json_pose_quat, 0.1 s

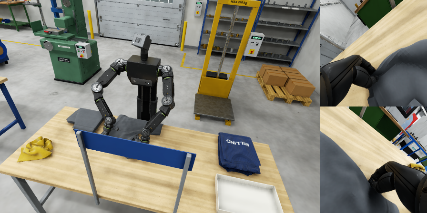R 586 -165 11, -5 3 -100, 92 -38 -6, 0, tips 12 42 101, 18 46 104, 4 45 104, -10 43 102, -24 44 92. L 643 169 12, -5 -2 -100, -96 -27 6, 0, tips 13 -37 102, 17 -49 105, 3 -49 105, -11 -44 102, -23 -46 92. Base. Camera 1512 402 1155, -80 -12 -58, -20 98 7
{"right": {"position": [0.586, -0.165, 0.011], "rotation": [0.027, -0.829, -0.558, 0.013], "gripper": 0.000, "thumb": [0.012, 0.042, 0.101], "index": [0.018, 0.046, 0.104], "middle": [0.004, 0.045, 0.104], "ring": [-0.010, 0.043, 0.102], "little": [-0.024, 0.044, 0.092]}, "left": {"position": [0.643, 0.169, 0.012], "rotation": [0.024, 0.797, -0.604, -0.016], "gripper": 0.000, "thumb": [0.013, -0.037, 0.102], "index": [0.017, -0.049, 0.105], "middle": [0.003, -0.049, 0.105], "ring": [-0.011, -0.044, 0.102], "little": [-0.023, -0.046, 0.092]}, "base": [0.000, 0.000, 0.000]}

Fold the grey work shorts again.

{"right": {"position": [0.586, -0.164, 0.015], "rotation": [0.018, -0.827, -0.562, 0.012], "thumb": [0.013, 0.037, 0.105], "index": [0.017, 0.044, 0.105], "middle": [0.004, 0.042, 0.105], "ring": [-0.010, 0.039, 0.102], "little": [-0.023, 0.039, 0.092]}, "left": {"position": [0.643, 0.172, 0.017], "rotation": [0.018, 0.794, -0.607, -0.011], "thumb": [0.015, -0.051, 0.096], "index": [0.017, -0.038, 0.101], "middle": [0.003, -0.044, 0.103]}}
